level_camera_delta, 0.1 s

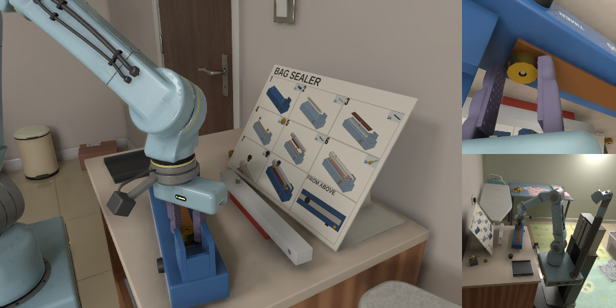R -87 320 453, -1 100 1, -88 -1 47, 32. Base. Camera 398, -1 40 92, 100 2 0

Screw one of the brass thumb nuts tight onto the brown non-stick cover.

R498500495500451500500
